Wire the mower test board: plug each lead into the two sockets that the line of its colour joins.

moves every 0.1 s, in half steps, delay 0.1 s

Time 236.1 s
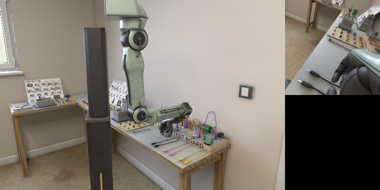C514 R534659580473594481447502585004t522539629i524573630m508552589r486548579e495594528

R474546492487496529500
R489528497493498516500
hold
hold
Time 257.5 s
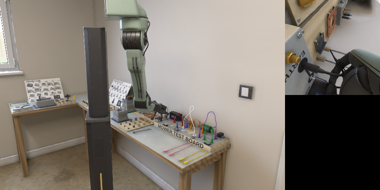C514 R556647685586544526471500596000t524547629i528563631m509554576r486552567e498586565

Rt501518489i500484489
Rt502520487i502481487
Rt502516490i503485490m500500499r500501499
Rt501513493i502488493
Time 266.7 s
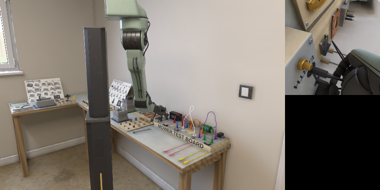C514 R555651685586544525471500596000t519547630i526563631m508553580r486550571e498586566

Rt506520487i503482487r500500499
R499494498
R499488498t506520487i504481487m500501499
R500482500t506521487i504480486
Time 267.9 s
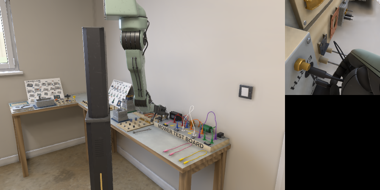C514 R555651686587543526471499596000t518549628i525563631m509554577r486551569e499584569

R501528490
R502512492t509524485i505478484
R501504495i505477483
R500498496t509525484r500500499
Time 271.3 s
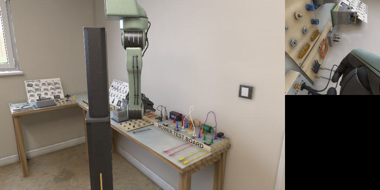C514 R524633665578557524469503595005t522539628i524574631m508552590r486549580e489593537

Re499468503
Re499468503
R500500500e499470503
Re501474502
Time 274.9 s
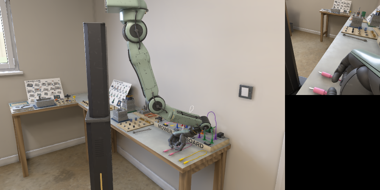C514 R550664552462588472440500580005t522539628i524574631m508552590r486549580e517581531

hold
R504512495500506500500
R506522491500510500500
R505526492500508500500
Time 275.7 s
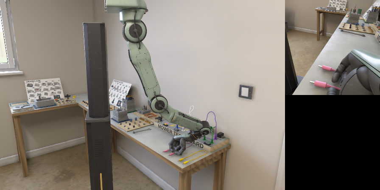C514 R550672551460588474445500584005t523539628i524574631m508552590r486549580e522579531

R500506500
Ri500498500m500500499
Rt499503499i500496499m500500497r500500497
R500504500500502500500t499506498i501493497m500500496r500500496
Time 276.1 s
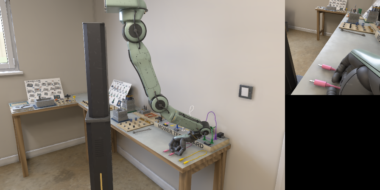C514 R550672551461588474445500584003t523540628i524572630m508552588r486549579e521579531

Rt500508497i502493497m500500496
R498502501500500500500i501494498m500500496r500500497
Rt500505499i501496499m500500496r500500497
Rt500502500i500498500m500500496r500500497
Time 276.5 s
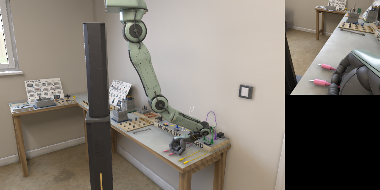C514 R550672551461588475446500584000t524546626i525565628m508553583r486549574e521580531

Rt499503500i500497500m500500496r500501497
Rt499504499i500496499m500500496r500501497
Rt500505499i501495499m500500497r500501497
R499500498t500506498i501494498m500501497r500501497
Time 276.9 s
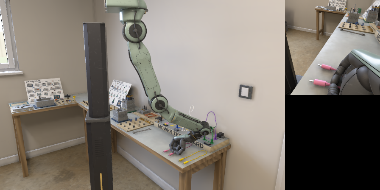C514 R550672551461588475445500584000t523547627i525565629m508553578r486550570e521580531

R499488498
R500474500t500507497i501493497r500501498
R500466500t500505498i501496498m500501499r500501499
R499468498t499502499i500498499r500501499
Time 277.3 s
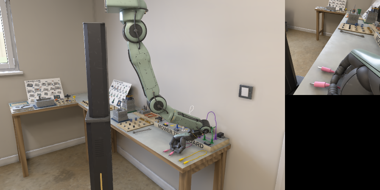C514 R550667551461588475445500584000t523547628i525565630m508554576r486551568e518581530

R500482500t500504499i501497499
Rt499503499i500497499
R500500500t500503499
Rm500500501r500500501
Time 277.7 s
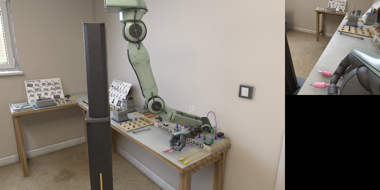C514 R550665551461588475445500584000t523547628i525565630m508554575r486552567e516581530

hold
hold
R500478512502502492500t500504498i501495498m500499501
R499458526504506484500t501508496i502492496m500499502r500499501
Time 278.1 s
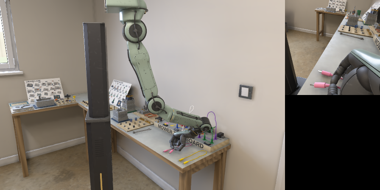C514 R551663552463589475446501584000t523547628i525565630m508554576r486552568e514582530

R497450542506506480500t501512493i502488493m500500501
R496448554509508476500t502515491i503486491r500500499
R497448565509508473500t501518490i502484490m500500499r500501499
R498450585512510469500t501520488i502482488
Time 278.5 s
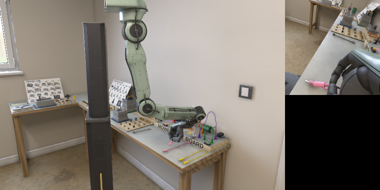C514 R551652564479596482451506587000t523548628i525564630m508554577r486551568e500584528

R497454607514512466500t503522486i505480486m500500499
R494460616515512463500t503524484i505477484
R494466621515512463500
R496470620515512463500m500500499
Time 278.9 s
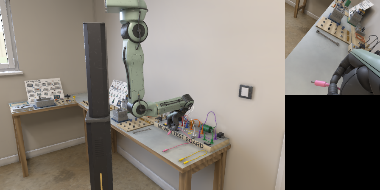C514 R551643589505600492461510592000t523548629i525564631m508554576r486552568e490585526

R496476617515512463500t503525483i505477483
R497482614516512465500
R497484614516510465500
R497488614516510465500
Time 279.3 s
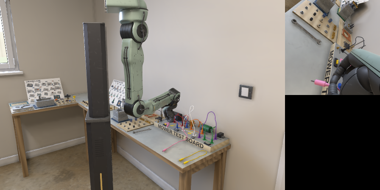C514 R552639615531595499472510595000t523548629i525564631m508554576r486552568e488585525

R495492615516510465500
R496496613516510465500
R496500608516510465500
R494508602515508467500
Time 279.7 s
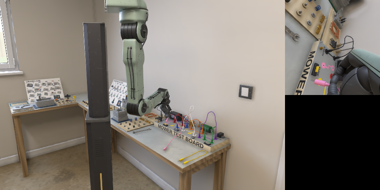C514 R552637639555584504482507598000t523548629i525564631m508554576r486552568e492585531

R495516587513506471500
R495524573511506472500
R496528559510504475500
R498532546509502480500
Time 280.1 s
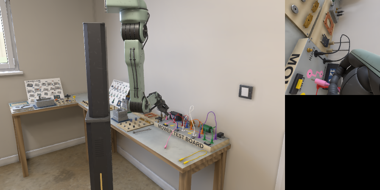C514 R552641656571570506489502599000t523549629i525564631m508554576r486552568e493584541

R497526530506500487500
hold
Rt503523484i505478484r500500499
Rt502520487i504481487m500501499r500501498
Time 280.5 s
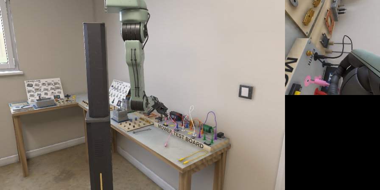C514 R552644660575566508489501599000t523548629i525564631m508554576r486552568e494583545

R500500500t501516491i503485491m500501498
Rt501512493i502488493
hold
Rm500500501r500500501
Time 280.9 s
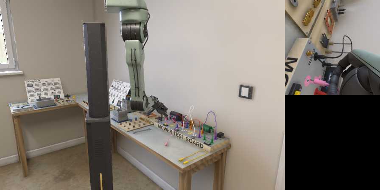C514 R552644660575566508489500599000t526548629i530563631m508555574r486553566e494583545

hold
Rr500499501
hold
Rm500499501
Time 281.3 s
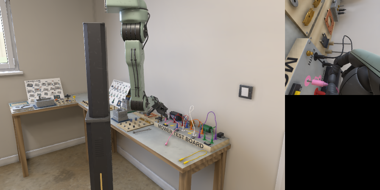C514 R552644660575566508489500599000t526548629i531563631m508555575r486552567e494583545

R503500501
R508502505
R512502509
R514502512
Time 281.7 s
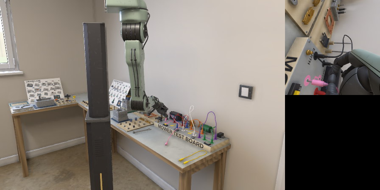C514 R553645661575566508489501599000t526548629i531563631m508554576r486552567e494583546

R513502513
hold
hold
R500498500
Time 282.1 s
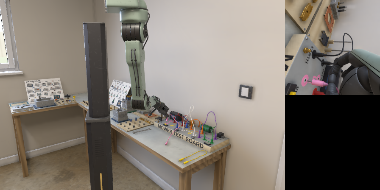C514 R555645663575566508489501599000t526548629i531563631m508554576r486552567e495582548

hold
hold
hold
R501500502
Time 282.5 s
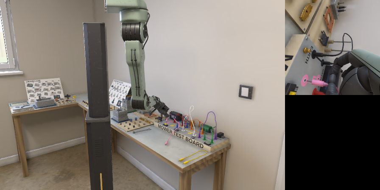C514 R555645663575566508489500599000t526548629i531563631m508554576r486552567e495582548

R503502501
R503504501
hold
R500504500
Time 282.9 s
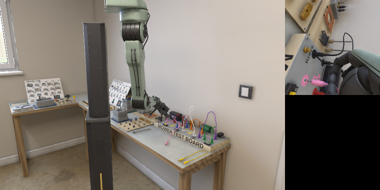C514 R555646663575566508489500599000t526548629i531563631m508554576r486552567e495582549

R500508500
R500508500
R499504498
R495502496
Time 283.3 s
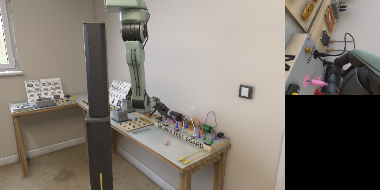C514 R555647663575566508489500599000t526548629i531563631m508554576r486552567e496582549

R491502494
R490502492
R491502489t498514492i497488492
R491502489t498517490i497486491
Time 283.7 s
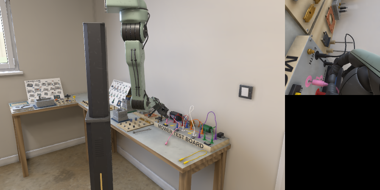C514 R553647661575566508489500599000t525548629i529563631m508554576r486552567e495583547

R490502492i499485490
Rt501513492i502488492
hold
hold
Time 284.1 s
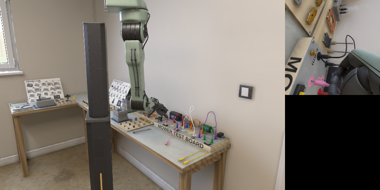C514 R552647660575566508489500599000t523548629i525564631m508554576r486552567e494583546

R499512498
R498524497
R500532496t501514492i503486492
R500534493500500500500t502517490i504484490
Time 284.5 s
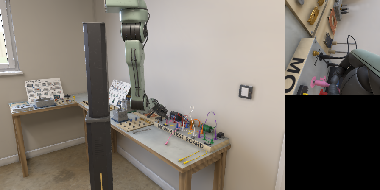C514 R552650661575565509488500599000t523548629i525564631m508554576r486552567e494583547

R501532490t502519488i504482488
R500524493t503521487i505480487
R501516495t503523485i505478485
R502508496t504525483i506476483
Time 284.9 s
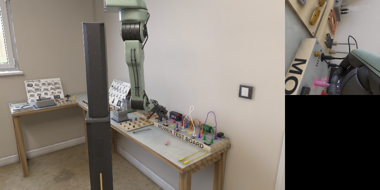C514 R552650660575566510488499599000t523549629i525564631m508554576r486552567e494583547

R503500498i506476482
R502494499
R502492499
Rt503524484i505477484
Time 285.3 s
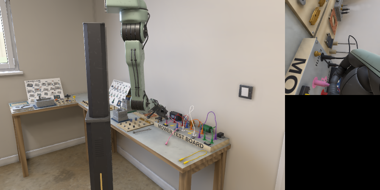C514 R552650660575566509488500599000t523549629i525564631m508554576r486552567e494583546

R501496502i505477483
Rt504525483i506476482
Rt504525482
hold
R498496501t502518488i504484488m500500502r500499503
R496496500t500503495i501498495m500499508r500499506
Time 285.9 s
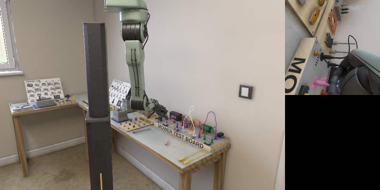C514 R552650660575566509488500599000t523548629i525564631m508554576r486552567e494583546

R495496499t499492499i499508499m500500509r500497510
R492496498t499491500i499510500m500499510r500497508
R482496497t499490501i499509501r500499506
R473498493498500501500t500495501i500504501m500499504
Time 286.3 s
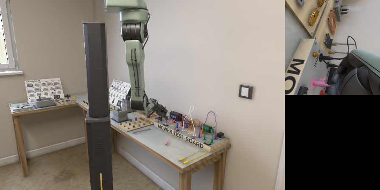C514 R550649660575565509489500599002t522541628i524572630m508552587r486548578e494583545

R471492487495494508500t500499500i499500500m500500502
R476486480489488513500t500501500i500499500
R480488470487486517500
R484492465485484518500
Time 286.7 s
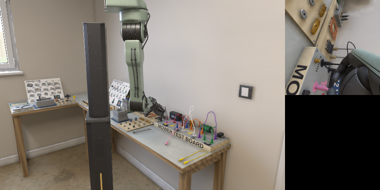C514 R544647657570571510483504598005t522539628i524574631m508552590r486549579e492584540

R487498459484482519500
R492502453483480522500
R496506444480480524500
R498508436477476528500
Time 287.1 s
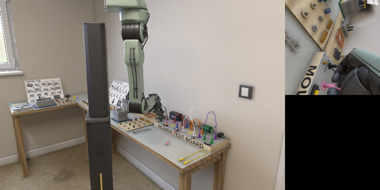C514 R541647646555583509465513593004t522539628i524573631m508552590r486549579e492585535

R502514426474472530500
R506518421473470533500
R507520423471472534500
R510520424470472532500
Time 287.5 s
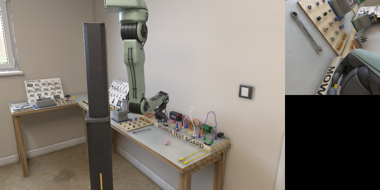C514 R540651631536593503444518581004t522539628i524573631m508552590r486549579e495584536

R512522423470470532500
R512522423471470534500
R512522423471472534500
R512524423470472532500
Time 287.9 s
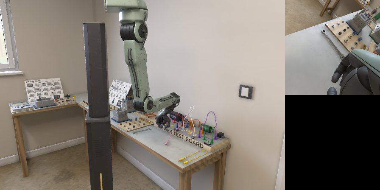C514 R541655614513599490423517562004t522539628i524573631m508552590r486549579e505582543

R511524425470472532500
R511520433471472529500
R510518440474474527500
R509516450479478522500
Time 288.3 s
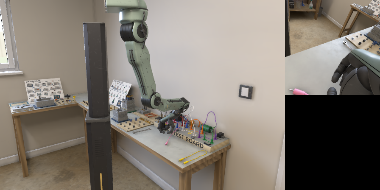C514 R543660598495596471409507541004t522539628i524573631m508552590r486549579e517578551

R507512461481484519500
R505506474487488513500
R502502487
R500500496
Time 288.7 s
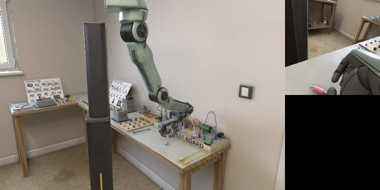C514 R543662590487591460405499530004t522539628i524573631m508552590r486549579e524573557

hold
hold
R500504500
R501510502e504504502
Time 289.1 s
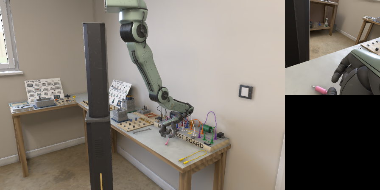C514 R543662589487591460405500530004t522539628i524573631m508552590r486549579e524573557

R501514502e502512503
R500512500e500512500
hold
hold
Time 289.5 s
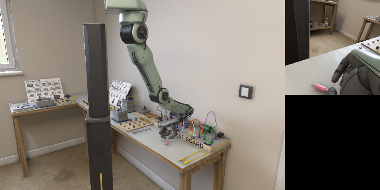C514 R544665590487591460405500530004t522539628i524573631m508552590r486549579e525575557

hold
R500512500500504500500
R501522502500506500500
R501526502500504500500
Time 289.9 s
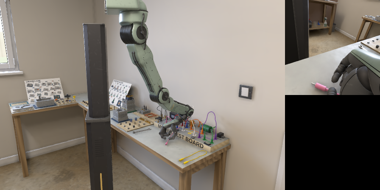C514 R543667590486591460405500532004t522539628i524573631m508552590r486549579e526574558

R500524500500502500500
R500520500
R500516500
R501510502
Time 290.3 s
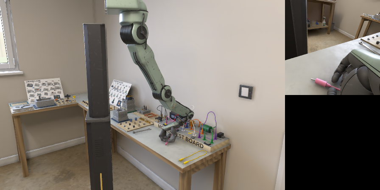C514 R543672590486591460406500533004t522539628i524573631m508552590r486549579e530571562

R500504500
Rt499500501
hold
hold
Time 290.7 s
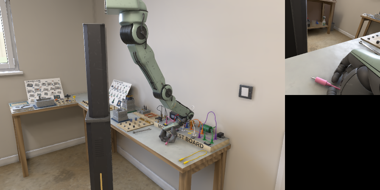C514 R544672590486591460406500533004t523540628i524573630m508552590r486549579e531571562

Ri499500500
Ri500499500
Rt499504501i500495501
R499502498
Ri501495500
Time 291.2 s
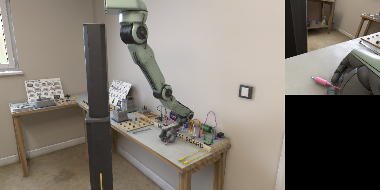C514 R544672590486591460406500533000t523542629i524570631m508552590r486549579e530571562

R499504498t499503500i501495500
Rt499503500i501495500
R497502499i500495500
Rt499503500i500495499
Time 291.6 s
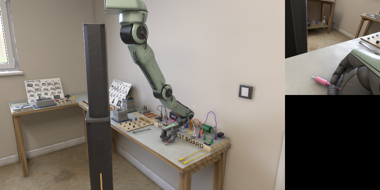C514 R544672590486591460406500533000t523545629i525564631m508552590r486549579e531571562

Rt499504500i501495498
R499490498
R499474498t499501499i500497498
R499466498t500505497i501494496m500500497r500500498
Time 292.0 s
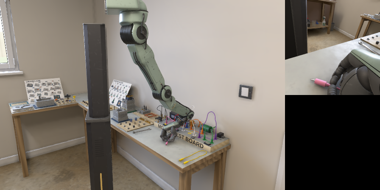C514 R544669590486591460406500533000t523545629i525563632m508552590r486549579e528573559

R497468499t501508495i502491494m500499496r500500496
R497482499t500509495i502490494
R499494498m500500496r500500497
Rt500509496m500500496r500500497
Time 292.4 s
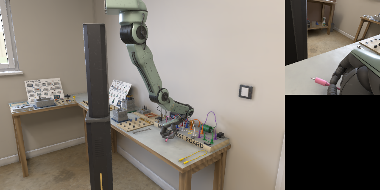C514 R543665590486591460406500533000t523546628i525563631m508552585r486549575e525575557

Rm500500496r500500497
R500498500500502500500t501511494i503488493m500500496r500501497
R502484503504504495500t502519489i504481487r500501497
R501470506507508489500t503524484i506477482m500501497r500501497
